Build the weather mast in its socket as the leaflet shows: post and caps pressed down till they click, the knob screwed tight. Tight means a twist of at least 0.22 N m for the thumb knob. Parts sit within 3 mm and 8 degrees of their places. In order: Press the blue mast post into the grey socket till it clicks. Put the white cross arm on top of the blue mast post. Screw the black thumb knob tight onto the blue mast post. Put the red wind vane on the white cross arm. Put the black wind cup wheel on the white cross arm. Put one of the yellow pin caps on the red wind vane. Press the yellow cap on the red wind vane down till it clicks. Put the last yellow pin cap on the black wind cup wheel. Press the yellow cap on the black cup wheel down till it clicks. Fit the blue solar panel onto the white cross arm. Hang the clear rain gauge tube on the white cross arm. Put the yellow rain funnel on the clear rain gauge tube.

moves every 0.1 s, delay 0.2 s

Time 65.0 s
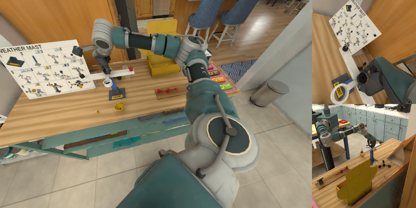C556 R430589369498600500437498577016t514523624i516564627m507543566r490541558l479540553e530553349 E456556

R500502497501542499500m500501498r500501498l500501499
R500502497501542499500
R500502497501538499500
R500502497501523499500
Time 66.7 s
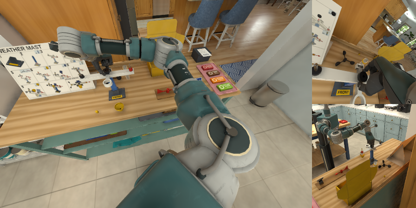C556 R430589367499600502513498599021t515523624i515573627m507545563r490543556l478542551e510553347 E456556

R510503486t500494500i500497498m500499502r500499502l500499501e510495502
R507502484t500491501i500501498m500498506r501497503l500499503e507495502
R503501483t500494501i501499498m500498507r500498506l501498506e502495501
R498500484t500498500i501497498m500499507r500499504l501499504e498495500
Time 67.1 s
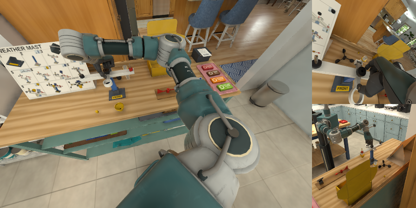C556 R433589362499600502513498599031t515516624i514580626m507544565r490541558l478541552e513550348 E456556

R494500485t500502500i501494499m500500506r500500503
R490499487t500503500i502492499r500500502l500500502
R486499489i503491500r500500502
R482499493i503490500r500500502
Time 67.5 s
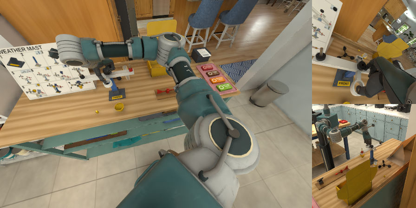C556 R432591358499600502514498599033t515515625i513583624m507543573r490540562l478540556e511550348 E456556

R479500497i504490500r500500502l500500501
R478501503r500500502
R487502510i502502501l501500501
R495500512i500504501r500500501
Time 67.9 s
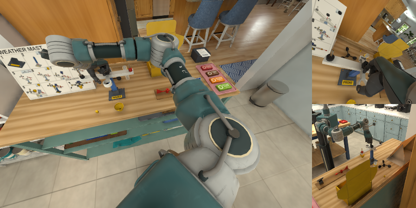C556 R426590357499600502513498599026t515516625i516571624m507543574r490540565l478540558e505550347 E456556

R501498511i498505501
R502498510l500499501
R505499509i498504501
R509499509i498506501
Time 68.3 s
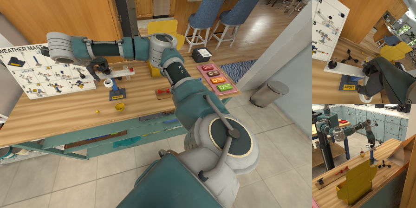C556 R425591362499600501512499599027t515516625i516573625m507543574r490540566l479540559e506550346 E456556

R513500506
R516500502i498505500
R515500497i498502499
R512500492i499499499
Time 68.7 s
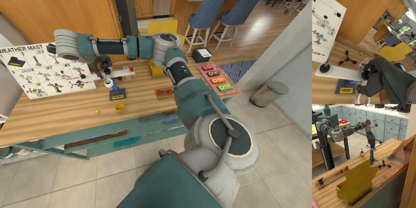C556 R430590365499600502512498599031t515516625i515580626m507543574r490540566l478539559e511550347 E456556

R508500489i500498500
R506500488i501497500
R503500486i501495500
R499499485i501495500
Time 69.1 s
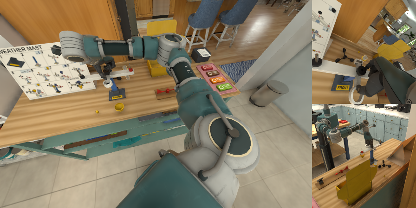C556 R433591362499600502512498599031t515516625i514581625m507543574r490540566l478539559e514551348 E456556

R494499486i501495500
R490499487i502493500
R486499490
R482499493i503492500
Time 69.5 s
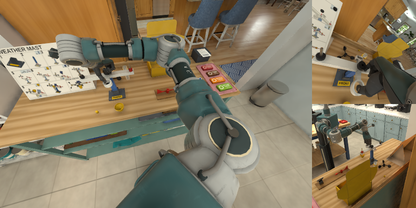C556 R432591357499600501514499599031t515516625i513581625m507543574r490540566l478539559e511551348 E456556

R480500499i503494500
R483501506i502501500
R490501510i501504501
R495500511i501505501
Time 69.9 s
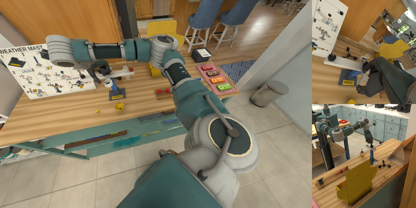C556 R426590357499600502513499599026t515516625i516571625m507543574r490540566l478539559e506551347 E456556

R499499510i500505500
R502499511i499506500
R506499511
R509499509i498506500
